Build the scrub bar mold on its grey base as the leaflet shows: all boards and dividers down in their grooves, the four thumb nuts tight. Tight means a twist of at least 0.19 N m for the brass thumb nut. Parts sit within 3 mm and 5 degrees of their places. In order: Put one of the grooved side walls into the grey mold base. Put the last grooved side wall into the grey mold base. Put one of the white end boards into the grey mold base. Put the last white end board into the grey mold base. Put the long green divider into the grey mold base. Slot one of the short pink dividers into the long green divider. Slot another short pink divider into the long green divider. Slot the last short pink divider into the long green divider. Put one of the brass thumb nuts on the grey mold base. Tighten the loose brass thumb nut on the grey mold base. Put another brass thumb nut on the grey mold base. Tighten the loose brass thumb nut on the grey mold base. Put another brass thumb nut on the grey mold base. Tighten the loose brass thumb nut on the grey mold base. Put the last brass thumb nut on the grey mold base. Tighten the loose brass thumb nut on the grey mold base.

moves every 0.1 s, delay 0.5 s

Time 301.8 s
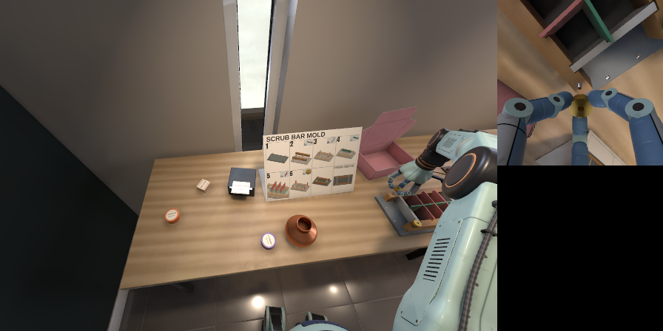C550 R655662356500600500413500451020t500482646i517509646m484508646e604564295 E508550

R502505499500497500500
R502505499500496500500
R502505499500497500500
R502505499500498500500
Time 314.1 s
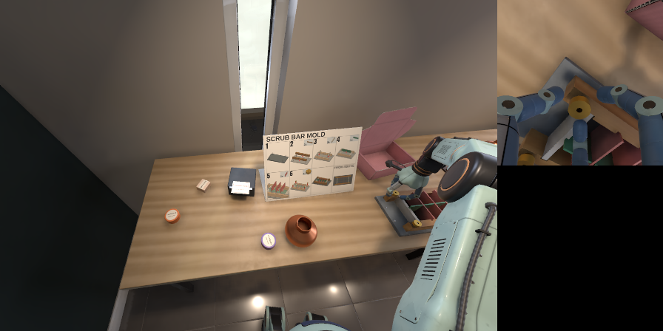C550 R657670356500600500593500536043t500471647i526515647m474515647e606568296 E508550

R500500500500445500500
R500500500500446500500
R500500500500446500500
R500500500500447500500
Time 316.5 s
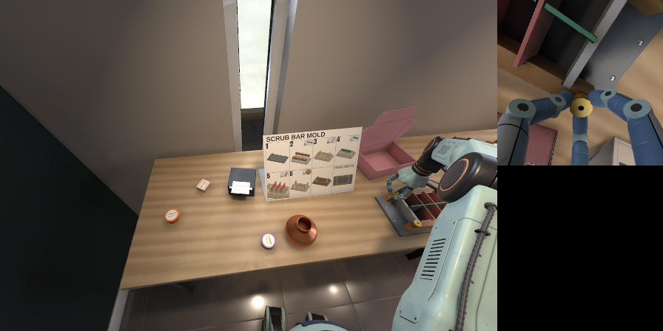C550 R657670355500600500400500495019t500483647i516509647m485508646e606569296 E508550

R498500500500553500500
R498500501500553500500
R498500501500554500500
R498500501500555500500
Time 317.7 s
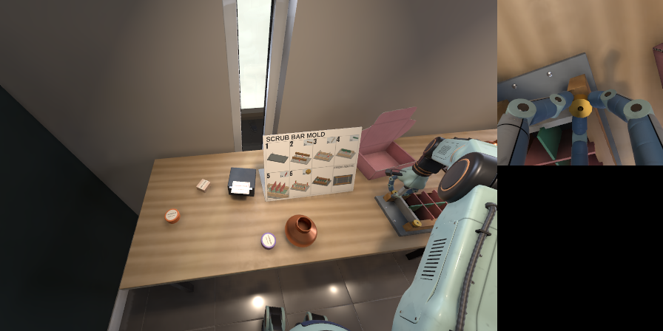C550 R657670355500600500575500567019t500483647i515510647m484508646e606569296 E508550

R500500502500554500500
R500500502500553499500
R500500501500553499500
R500500501500554499500
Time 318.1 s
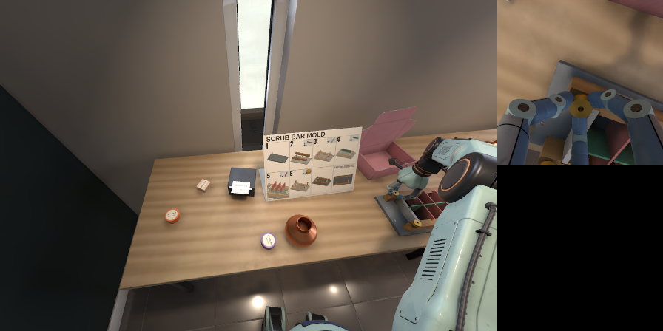C550 R657670355500600500600500490019t500483647i515510647m484508646e606568296 E508550

R501500501500554500500t500508496i489492494m511495495
R501500501500554500500t500503499i496497499m504498499
R500500500500546499500t500499500i501501500m499500500
R500500500500508499500t500497500i502502500m497501500
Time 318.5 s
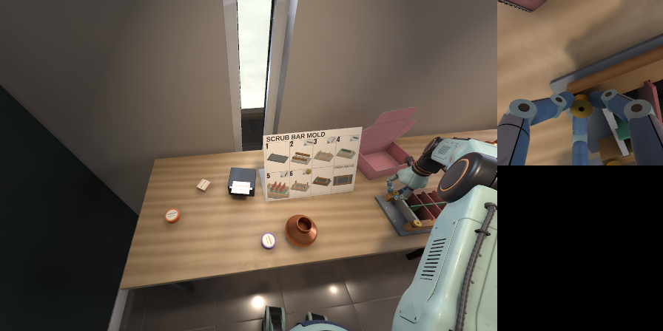C550 R657670355500600500560500420019t500484647i516510647m485509646e606569296 E508550

R500500500500467500500t500495500i503503500m495502500
R500500500500450501500t500487499i510505499m489506499
R500500500500446501500t500489500i509504500m492505500
R500501500500446500500t500494500i505501500m495503500
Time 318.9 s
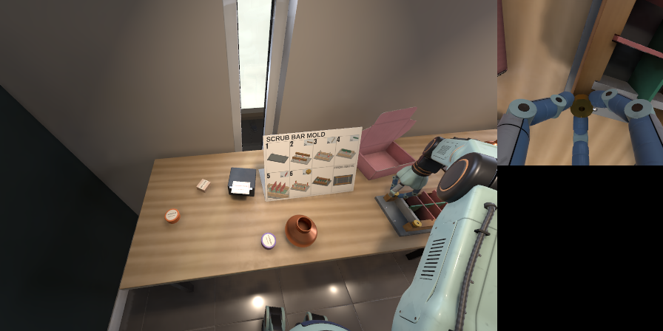C550 R657670356500600500482500402020t500484647i517510647m485510647e606569296 E508550

R500500500500447500500
R500500500500447500500
R500500500500446500500
R500500500500446501500
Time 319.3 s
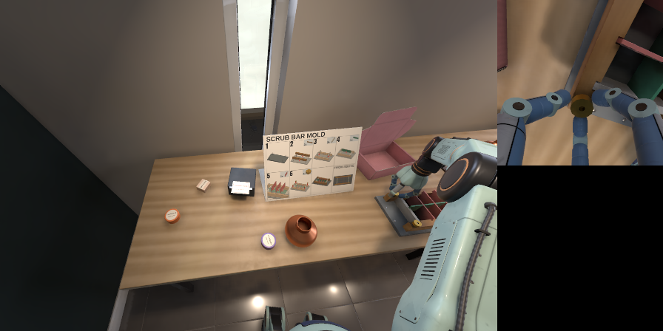C550 R657670356500600500508500400032t500477647i521514647m479512647e606569296 E508550

R500500500500447501500
R501500500500447500500
R500500500500447500500
R500500500500445501500
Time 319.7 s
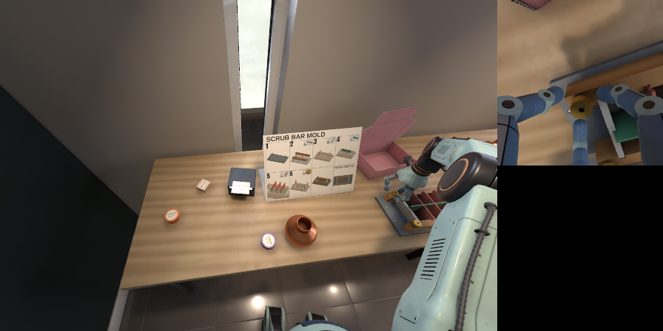C550 R657670356500600500579500439043t500471647i526515647m475515646e606569296 E508550

R500500500500446501500
R500500500500446500500
R500500500500447500500
R500500500500447500500
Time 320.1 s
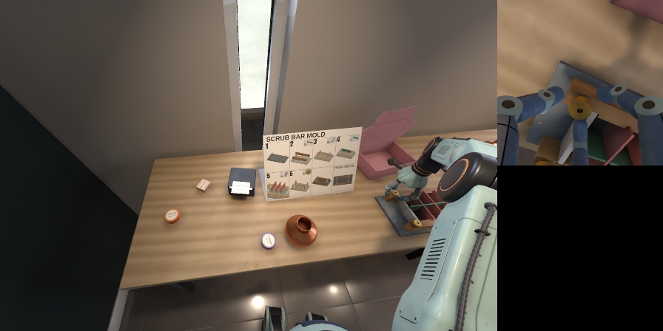C550 R657670356500600500599500516043t500471647i526515647m475515646e606569296 E508550

R500500500500447500500
R500500500500446500500
R500500500500447500500
R500500500500446500500
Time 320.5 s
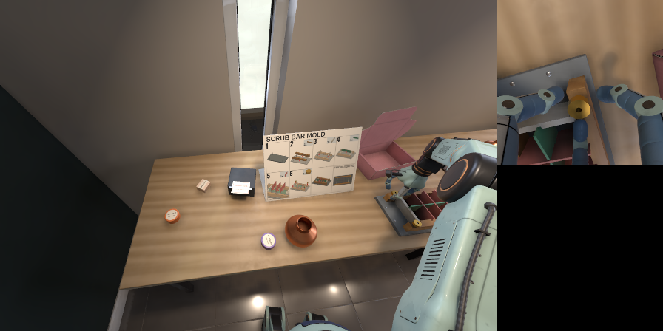C550 R657670356500600500555500584043t500471647i526515647m475515646e606569296 E508550

R500500500500446500500
R500500500500446500500
R500500500500446500500
R500500500500446500500
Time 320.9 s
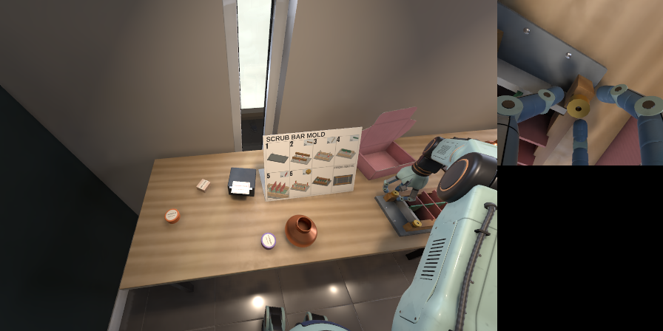C550 R657670356500600500477500597043t500471647i526515647m475515646e606569296 E508550

R500500500500447500500t500506500i494497500m505497500
R500500500500447500500t500512500i489494500m510494500
R500500500500450500500t500513500i488493500m510494500
R500500500500468500500i492496499m510494500
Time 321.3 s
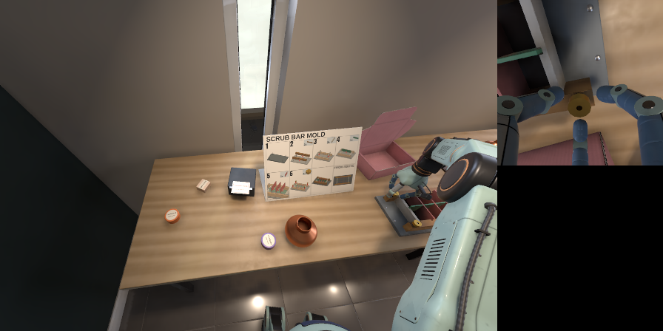C550 R657670356500600500413500549043t500471647i526515647m475515646e606569296 E508550

Rt500503498i495497497m504498498
Rt500506496i491493494m507496495
Rt500507496i490492494m508496495
R500499500500504500500i491492495
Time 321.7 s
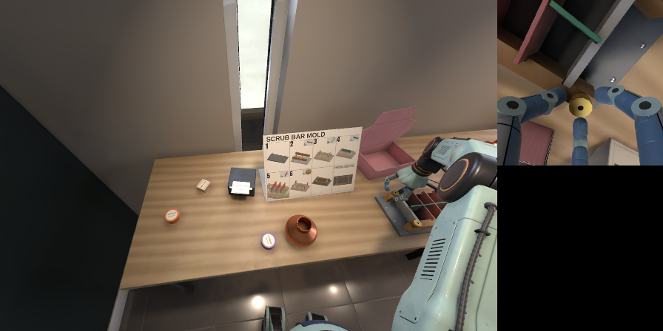C550 R657670356500600500405500470033t500476647i521512647m479513647e606569296 E508550

R500499500500523500500
R500499500500543500500
R500499500500551500500t500507497m507495496
R500499500500554500500t500508496i488493494m508494495
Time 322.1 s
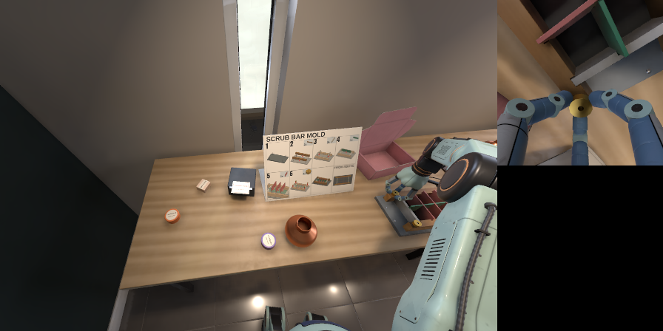C550 R657670355500600500417500444021t500482646i516511647m484509646e606569296 E508550

R500499500500554500500t500510495i487493493m509494494
R499499500500555500500i486492493m510494495
R499499500500554500500i487492493
R499499500499554500500
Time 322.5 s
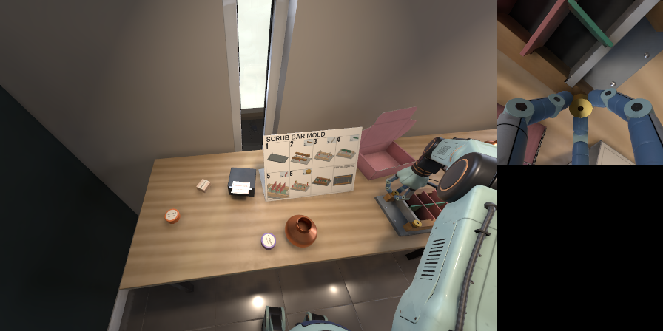C550 R657670355500600500403500475020t500482646i517509647m485509646e606569296 E508550

R499499500499554500500
R499499500500554500500
R499499500500555500500
R499499500500555500500
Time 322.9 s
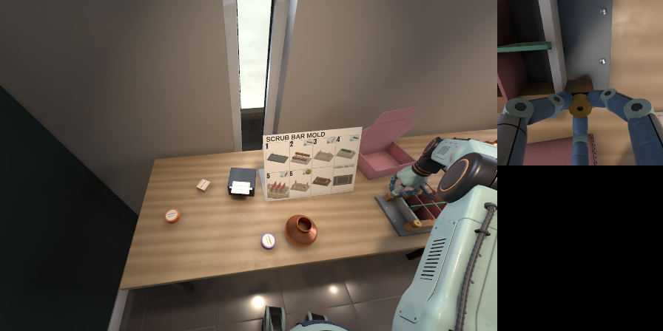C550 R657670355500600500416500554020t500482646i516509646m485509645e606569296 E508550

R498499501500553500500
R498499501500553500500
R498499501500554500500
R499499501500554499500
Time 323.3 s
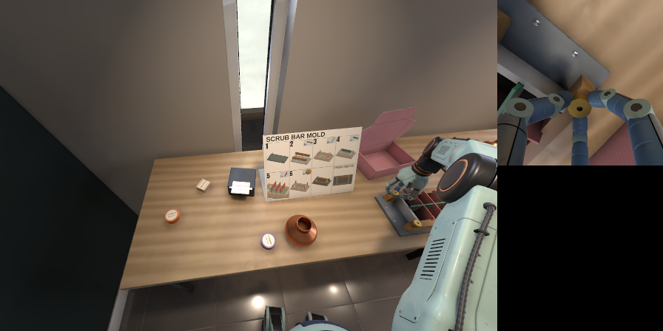C550 R657670355500600500482500598020t500482646i516509646m485509646e606569296 E508550

R499499501500554499500i489491494m511493494
R498499501501553500500
R499499502501554500500
R499499502500554500500
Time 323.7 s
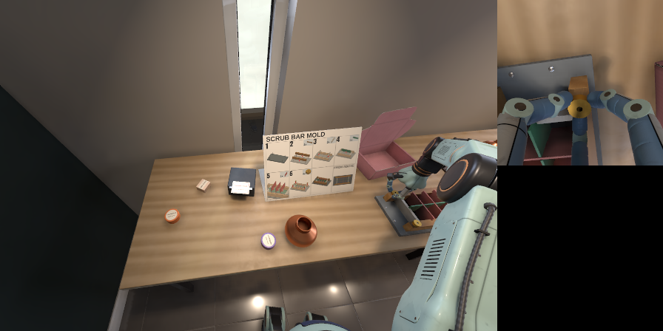C550 R657670355500600500560500580020t500482646i515509646m484509646e606569296 E508550

R499499502500553500500
R499500502500554500500
R499500502500554499500
R499500502500554499500
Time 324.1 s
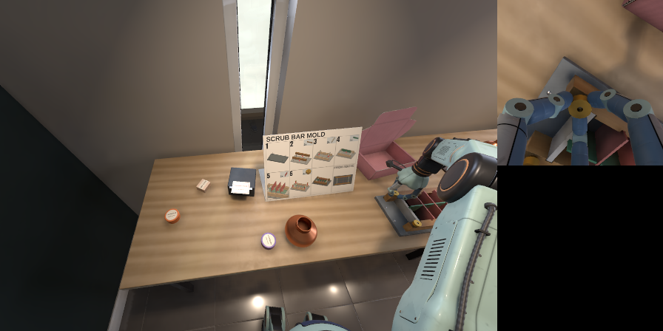C550 R657670355500600500600500510020t500482646i515509646m484509646e606569296 E508550

R500500502501553500500
R500500501501555500500t500507497i491493495m508494495
R500500501500554500500t500502499i497498499m503498499
R500500501500547500500t500499500i501501500m499500500
